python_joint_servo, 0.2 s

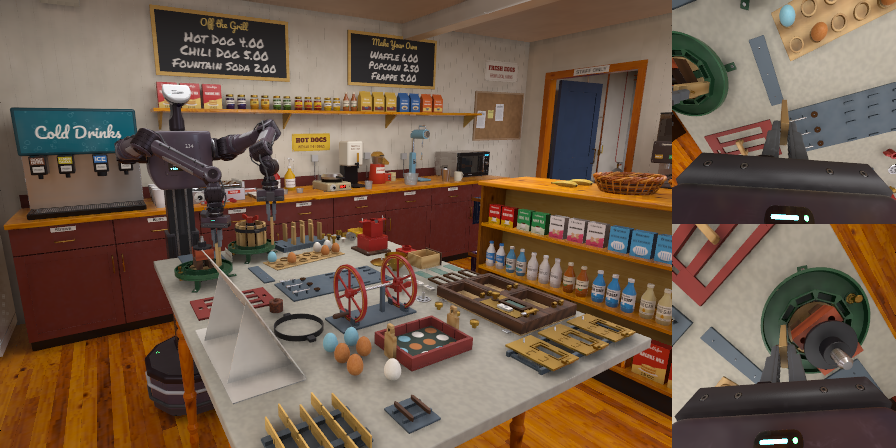R joints 101 -8 -127 72 -57 22 -152, 505 53 165, 0 -1 -100, -58 -81 0, 10. L joints 111 30 -127 71 -71 25 108, 597 262 270, 0 0 -100, 36 93 0, 10. Torso joints 857. Base. Camera 2199 -317 621, -85 47 -22, 48 87 -1
right.servo_j([1.770, -0.135, -2.208, 1.251, -0.988, 0.377, -2.656])
right.gripper.move(0.010)
left.servo_j([1.942, 0.519, -2.216, 1.234, -1.242, 0.445, 1.891])
left.gripper.move(0.010)
torso.move(0.857)
base.move(0.000, 0.000, 0.000)

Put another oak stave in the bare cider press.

right.servo_j([1.769, -0.138, -2.209, 1.248, -0.989, 0.378, -2.656])
right.gripper.move(0.025)
left.servo_j([1.942, 0.518, -2.216, 1.232, -1.242, 0.445, 1.890])
left.gripper.move(0.000)
